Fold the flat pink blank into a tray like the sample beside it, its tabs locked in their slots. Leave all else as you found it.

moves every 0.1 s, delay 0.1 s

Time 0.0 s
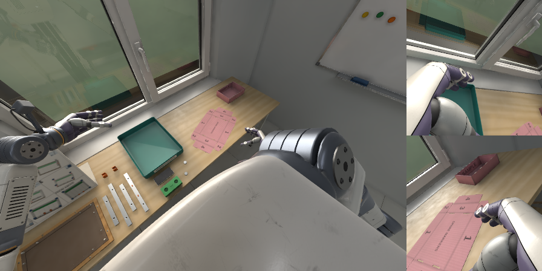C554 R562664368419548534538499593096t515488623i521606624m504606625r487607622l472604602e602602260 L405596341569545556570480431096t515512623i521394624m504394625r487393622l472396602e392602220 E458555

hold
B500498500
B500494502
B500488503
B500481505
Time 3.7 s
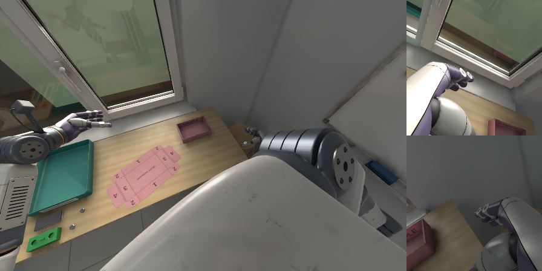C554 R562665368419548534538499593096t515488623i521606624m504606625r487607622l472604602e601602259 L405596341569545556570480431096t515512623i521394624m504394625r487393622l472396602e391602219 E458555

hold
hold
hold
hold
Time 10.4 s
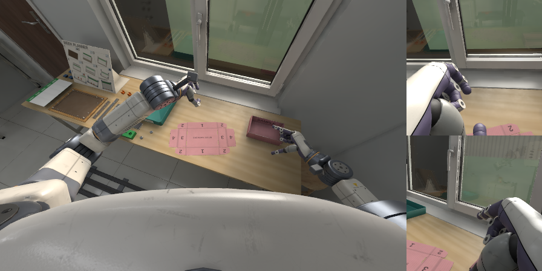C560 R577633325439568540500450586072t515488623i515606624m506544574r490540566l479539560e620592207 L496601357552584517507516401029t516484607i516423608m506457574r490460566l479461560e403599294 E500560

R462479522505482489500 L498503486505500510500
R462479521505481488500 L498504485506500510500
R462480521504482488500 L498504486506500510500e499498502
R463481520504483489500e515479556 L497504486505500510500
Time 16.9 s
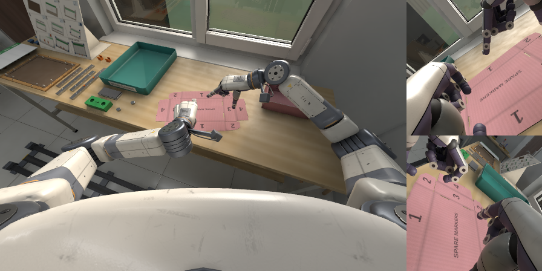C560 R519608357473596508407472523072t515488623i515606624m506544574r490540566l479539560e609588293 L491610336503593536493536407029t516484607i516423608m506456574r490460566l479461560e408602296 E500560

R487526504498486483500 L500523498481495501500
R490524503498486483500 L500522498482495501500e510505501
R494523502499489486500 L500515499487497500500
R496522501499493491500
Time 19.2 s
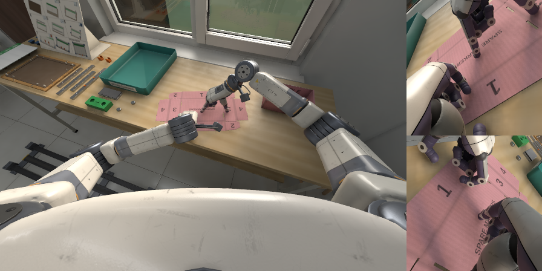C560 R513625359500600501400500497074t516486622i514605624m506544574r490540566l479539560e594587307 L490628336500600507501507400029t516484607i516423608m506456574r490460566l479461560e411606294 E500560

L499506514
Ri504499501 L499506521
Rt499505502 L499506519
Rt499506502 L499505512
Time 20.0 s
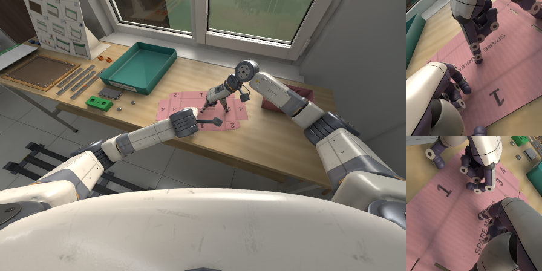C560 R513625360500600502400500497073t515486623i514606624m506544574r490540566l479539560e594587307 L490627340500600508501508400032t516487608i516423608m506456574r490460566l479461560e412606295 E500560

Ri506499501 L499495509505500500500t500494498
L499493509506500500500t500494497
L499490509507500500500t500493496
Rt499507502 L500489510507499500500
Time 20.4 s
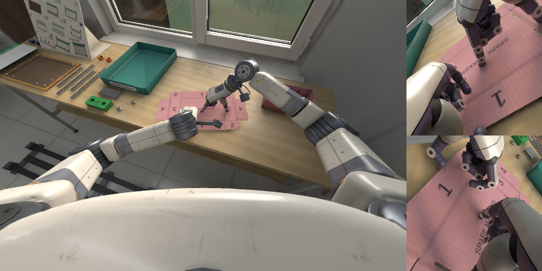C560 R514625360500600502400500498073t515487623i514606623m506544574r490540566l479539560e594587307 L490625341499599514500514401032t516486608i516423608m506456574r490460566l479461560e411605295 E500560

L500489511506499500500t501493496
Rt499507502i507497501 L500489512505499500500t501493496
Ri508497502 L500489514504500499500t502493496
Rt500508502 L500489517505500499500t502494496
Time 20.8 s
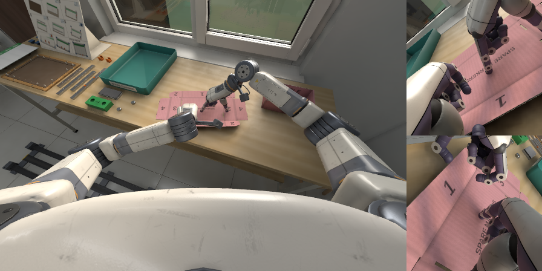C560 R514625360501600502400501498073t515487623i513607623m506544574r490540566l479539560e594587307 L490621342499598521501521402028t515483607i516423608m506456574r490460566l479461560e411604296 E500560

L500490520505500500500
Ri509496502 L500492523506499500500
Ri509495502 L500496525505499500500t502501499
L499500524505499500500t502503500e499494505
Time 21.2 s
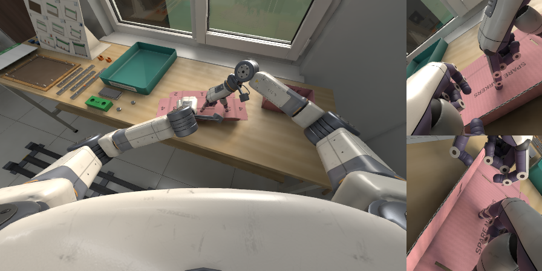C560 R513625360501600502400501498073t516487623i514608623m506544574r490540566l479539560e594587307 L490616348500596527501527404023t516477604i516423608m506456574r490460566l479461560e411602298 E500560

Ri508494503 L499502524506500500500t501504501
Rt499508502 L499502522506500500500t500504501
Ri508493503 L499494515502500500500t499504501
Rt499509502 L499484509498500500500t499504500
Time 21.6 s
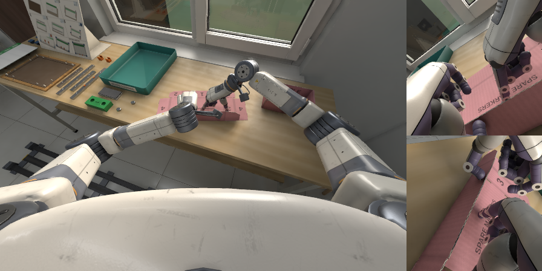C560 R513625360501600502400501498073t516487623i515607623m506544574r490540566l479539560e594587307 L490616356500594534501534406027t518481606i516423608m506456574r490460566l479461560e411600299 E500560

Rt498509502i507493503 L500485515491500500500
Ri507492503 L500495526484500500500t499502500
Rt498508502 L500505542479500500500t499501500
Rt498507501i507491503 L499508552479500499500t499500500e519480523
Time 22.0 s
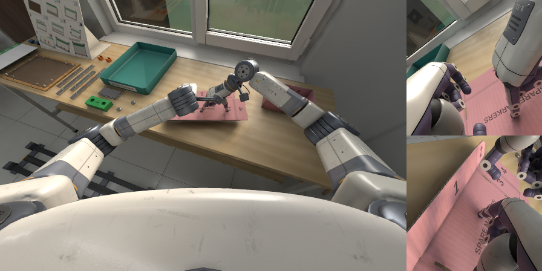C560 R513625360500600502400501499074t516487622i515607623m506544574r490540566l479539560e594587307 L489612362499598521501521402029t516484607i516423608m506456574r490460566l479461560e413597303 E500560

Rt497506501 L499511557480500499500
L499514556482500499500
Ri507490504 L499524553488500500500
Ri507489504 L499530548
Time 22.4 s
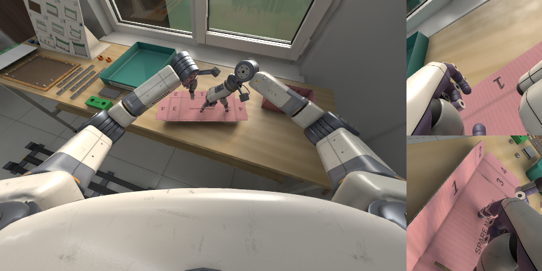C560 R513625360500600502400501499074t516487622i515608623m506544574r490540566l479539560e594587306 L489616380500600496501496400029t516484607i516423608m506456574r490460566l479461560e422590312 E500560

L499525531
Ri507489504 L499513515
Ri507488504
Rt496506501i506488504 L499503502500500500500
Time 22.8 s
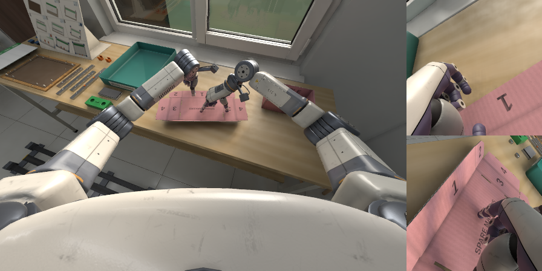C560 R513625360500600502400500499074t516487622i516607623m506544574r490540566l479539560e594587306 L489623390500600493501493400029t516484607i516423608m506456574r490460566l479461560e428589314 E500560

hold
Ri506488504
Ri506487504
hold
Ri506486504
R500520498498499497500i506485504 L500508502500501500500
R500520501498501496500i506484504 L501516504500502500500
R500520502498502496500 L501519503
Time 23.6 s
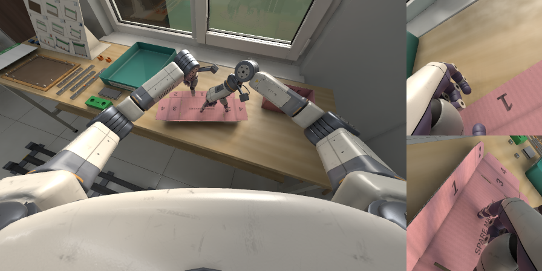C560 R513625360500600502400500499073t515487622i515607623m506544574r490540566l479539560e594587306 L489623390500600494501494400029t516484607i516423608m506456574r490460566l479461560e428589314 E500560

Rt496506501 L501515501
R501521500i503485504 L500508494
L500505486
L500503485
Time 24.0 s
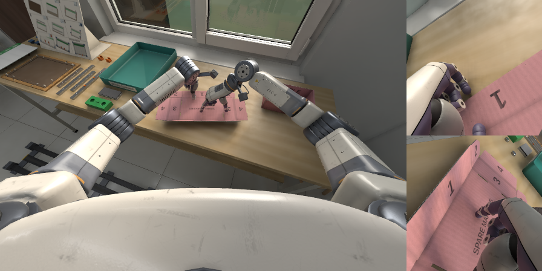C560 R513625361499600501400499502073t515487622i520606624m506544574r490540566l479539560e594587307 L489628390500600494499494400029t516484607i516423607m506456574r490460566l479461560e428591313 E500560

Ri501486504 L499503491i500501500
Ri500486503 L499503496i500507499
Rt495506500i499486503 L500501498498500500500i500510498
L500500499497500500500i501512498
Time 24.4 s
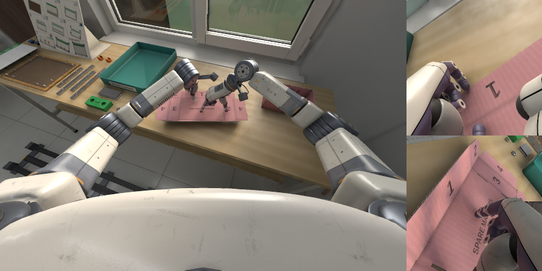C560 R513625361499600500400499501073t516487622i520605624m506544574r490540566l479539560e594587307 L489627386500600495499495400034t516484607i515414609m506456574r490460566l479461560e426593312 E500560

Ri498486503 L500498499497500500500i501513497
Rt494506501i498486503 L500497499497500500500i502515497
Ri497486503 L500496498496500500500i502516496
Rt493507501i497486503 L501495498496500500500i502517496
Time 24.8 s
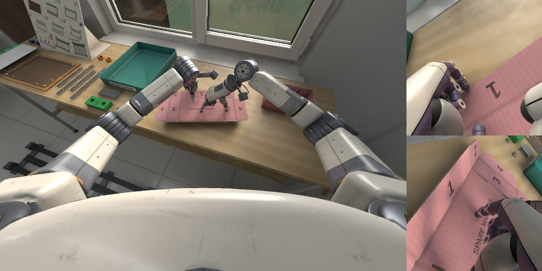C560 R513625360500600500400500501073t515486622i520606624m506544574r490540566l479539560e594587307 L489626386500600492499492400033t516484607i515415609m506456574r490460566l479461560e426592312 E500560

Rt495507501i496486503 L501495497495500500500i502518495
Rt496507501 L501494495i503519495e499494504
Ri496486503 L501494494i503520495
Rt497506501i496486503 L501494492499500500500i503521495
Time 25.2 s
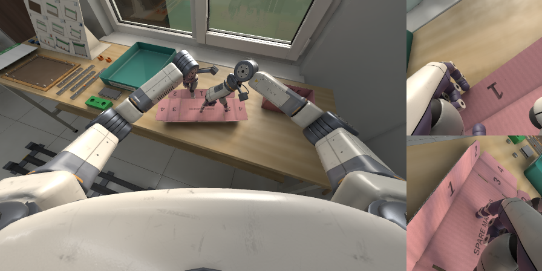C560 R513625360499600500400499500073t514486622i519605624m506544574r490540566l479539560e594587307 L489622385500599488499488401033t516484607i515416608m506456574r490460566l479461560e427589314 E500560

Ri495485503 L502496490499500500500i503520495
Ri495485503 L502497486500501500500
Rt498506501i494485503 L502499483500501500500
L502502481500501500500i500506501
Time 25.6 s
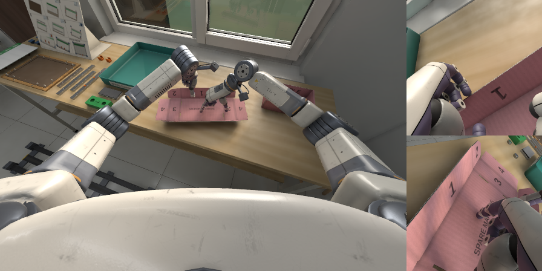C560 R513625360499600500400499499073t514486622i517605624m506544574r490540566l479539560e594587307 L489618384500599490500490401027t516484607i517428604m506456574r490460566l479461560e425588314 E500560

Rt499506501 L500500484501500500500i498491504
Ri497486503 L500504483502500500500i497487504
Rt499506501 L499507482502500500500i498488503
Ri499486503 L499500488501501500500
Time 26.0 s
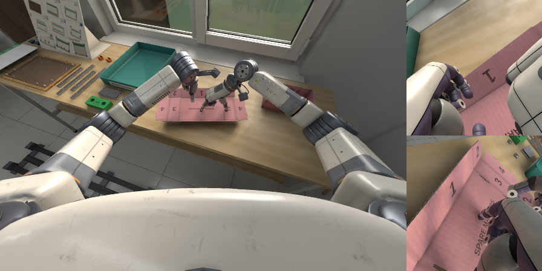C560 R513625360500600501400500499073t513487622i513605624m506544574r490540566l479539560e594587307 L490617376500600492499492400025t516484607i517432606m506457574r490460566l479461560e422591311 E500560

L499487497501503499500
Rt499506501 L499482506502508498500i500499500
Rt500506501i501486504 L498488508504514496500
L497496509505518494500
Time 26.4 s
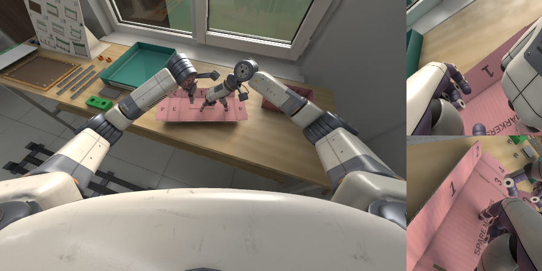C560 R513625360500600501400500499073t514487622i513605623m506544574r490540566l479539560e594587307 L489613371501600495495496400029t516484607i516423607m506457574r490460566l479461560e419591310 E500560

L496500509506520493500
Ri501486503 L495500510506520493500e476499489
L494500510506520493500e476498489
Ri501486503 L493500511506520493500
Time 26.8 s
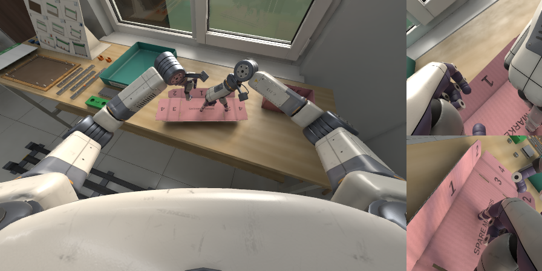C560 R513625360500600501400500500072t514487622i514605624m506544574r490540566l479539560e594587307 L489611374508600502471504405029t516484607i516423607m506456574r490460566l479461560e411591307 E500560

L493501511506520493500
Ri501486504 L492501512506520493500
L492502512506520493500
L490502512506521493500
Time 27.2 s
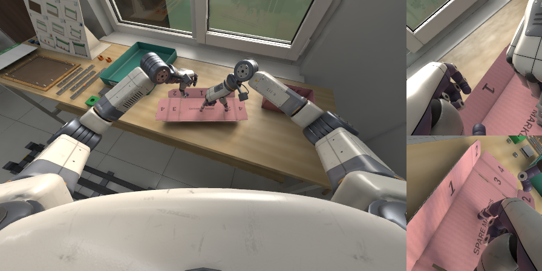C560 R513625361500600501400500500073t515487622i514605623m506544574r490540566l479539560e594587307 L486610377518598507448515416029t516484607i516423607m506456574r490460566l479461560e404591303 E500560

Ri501486503 L489502513507521493500
L489501513507520493500
L488502514507520493500
Ri501486504 L488502514506520493500
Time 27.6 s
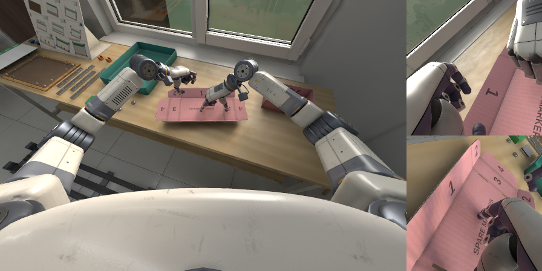C560 R513625361500600501400500500073t515487622i515605623m506544574r490540566l479539560e594587307 L483610381528595510430528435029t516484607i516423607m506456574r490460566l479461560e400590301 E500560

L487503515506521493500
L486503516506521494500
L486503516506521494500
Ri502486503 L485503516506520494500
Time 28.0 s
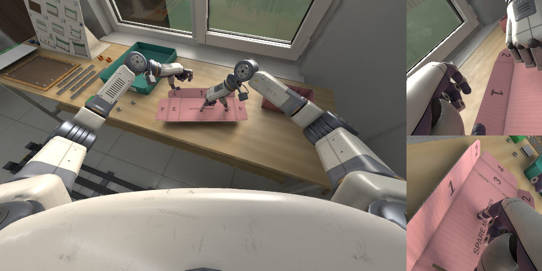C560 R513625361500600501400500500073t515487622i515605624m506544574r490540566l479539560e594587307 L479610385539592509418539458029t516484607i516423607m506456574r490460566l479461560e403590303 E500560

L485503517507520493500
L484503518507520493500
L483503518506520494500
L486503515505516495500
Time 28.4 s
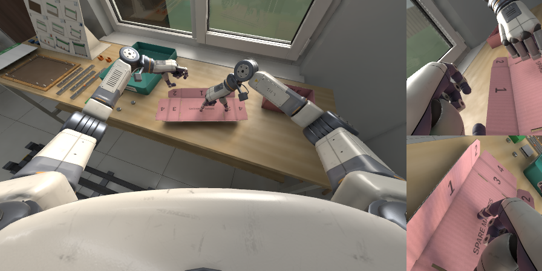C560 R513625361500600501400500500073t515487622i515606623m506544574r490540566l479539560e594587307 L473609391549587505414549484029t516484607i516423607m506456574r490460566l479461560e412587310 E500560

R502521500499500496500
hold
hold
hold
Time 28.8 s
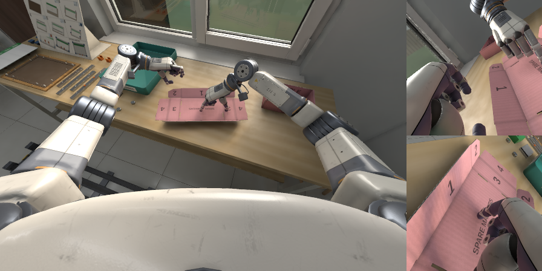C560 R513625361500600501400500500073t515487622i516606623m506544574r490540566l479539560e594587307 L470609393553585502415553498029t516484607i516423607m506456574r490460566l479461560e419580316 E500560

Ri501486504
L500504503
L500505504
hold
hold
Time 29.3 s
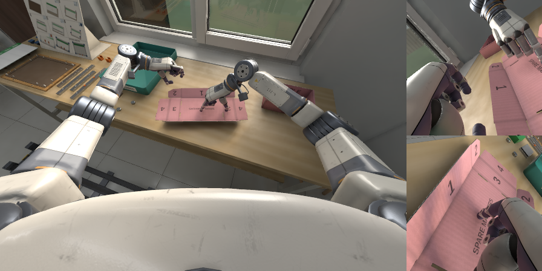C560 R513625361500600501400500500073t515487622i516605624m506544574r490540566l479539560e594587307 L470610394553585502415553498029t516484607i516423607m506456574r490460566l479461560e419580316 E500560

L499504503
Ri500486503
hold
hold
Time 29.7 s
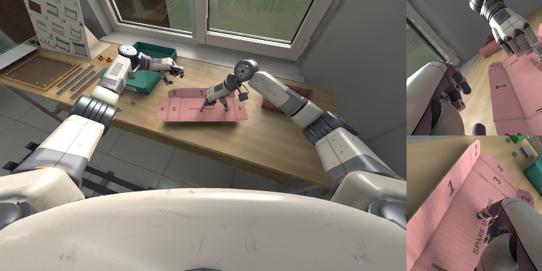C560 R513625361500600501400500500073t515487622i515605624m506544574r490540566l479539560e594587307 L470610394553585502415553498029t516484607i516423607m506456574r490460566l479461560e420580317 E500560

hold
hold
R502521500
Rt498506501
hold
hold
Ri501486504
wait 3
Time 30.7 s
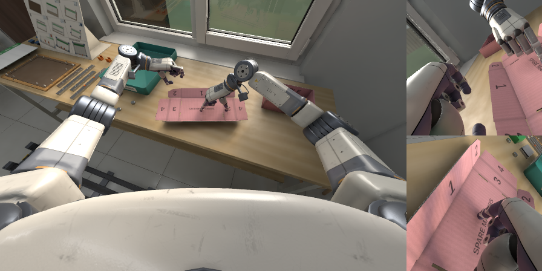C560 R513625361500600501400500500073t515487622i515605624m506544574r490540566l479539560e594587307 L470610394553585502415553498029t516484607i516423607m506456574r490460566l479461560e420580317 E500560

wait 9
Ri502486503
hold
hold
hold
hold
hold
hold
Ri501486504
Rt497506501
hold
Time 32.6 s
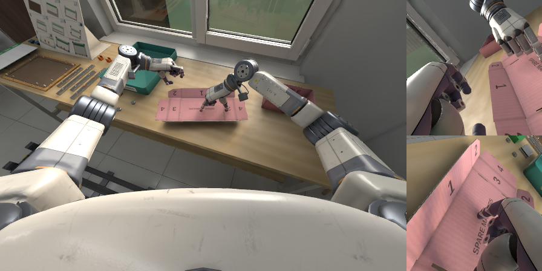C560 R513625361500600501400500500073t515487622i515606624m506544574r490540566l479539560e594587307 L470610394553585502415553498029t516484607i516423607m506456574r490460566l479461560e420580317 E500560

hold
hold
hold
hold
hold
hold
hold
hold
hold
hold
hold
Ri501486503
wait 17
L520510512499498507500t501495499i501505500
L539518520499496514500
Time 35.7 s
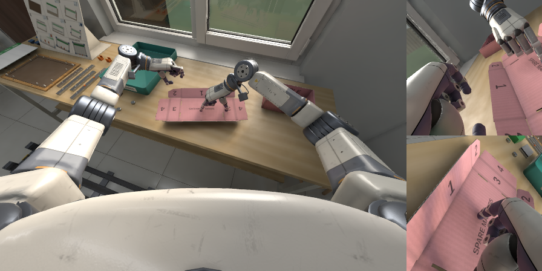C560 R513625361500600501400500500073t515487622i515606623m506544574r490540566l479539560e594587307 L470610394553585502415553498029t516484607i516423607m506456574r490460566l479461560e420580317 E500560

L545526520499496517500t501495500i501505500
L531530513499496515500i500504500
L516532506t500498500
L509529502
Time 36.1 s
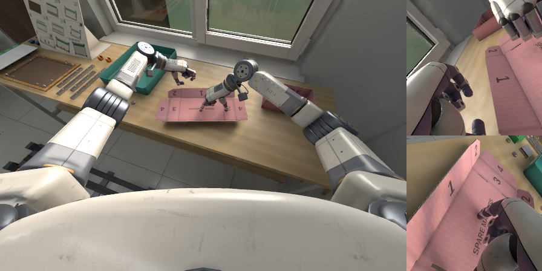C560 R512625361500600501400500500072t515487622i515605623m506544574r490540566l479539560e593587307 L482618399537593503407537493021t517478606i517429607m506456574r490460566l479461560e431577321 E500560

Ri501486504 L505517496
L502501491t500499500i500503500m500500499r500500499l500500499
L499491486i500500501m499500500r499500500l501500500e468517485
L499488483t500499500i500502500m500500499r500500499l500500499e467513486
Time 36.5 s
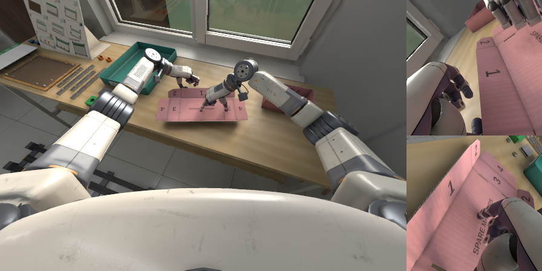C560 R512624361500600501400500500072t515487622i515605624m506544574r490540566l479539560e594587307 L485624397534594504406534492018t517477606i517431607m506456574r490460566l479461560e431581319 E500560

L500490481499500500500i500499500m500500501r500500501l500500501e471512486
L501493479e474513485
Rt498505501 L500498478t503500501
L500500477
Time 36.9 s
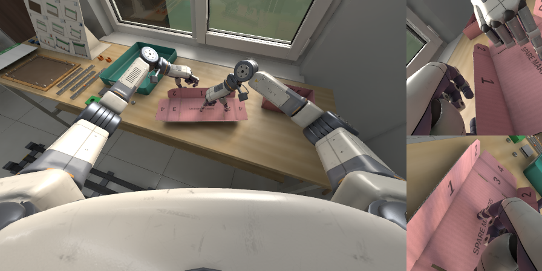C560 R513625361500600501400500500072t515487622i515605624m506544574r490540566l479539560e594587307 L485619390534594504406534493017t515476606i517431608m506457574r490460566l479461560e420585314 E500560

L500503479t504500501r500500499l500500499
L500503483t503500500
L497495495
L492485508
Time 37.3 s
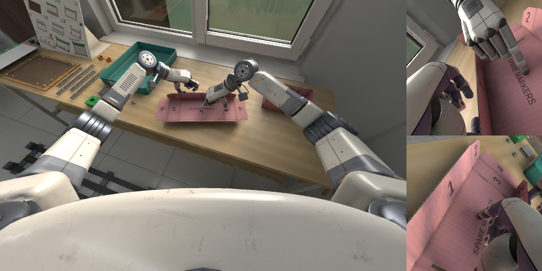C560 R513624361500600501400500500072t515487622i515605624m506544574r490540566l479539560e594587307 L485618382534594504406534492017t516475607i517431608m506457575r490460566l478461560e412590309 E500560

L484482520500500495500t503501500
L477487526500502490500
L468494529500503486500
L461497531500504485500t500501500
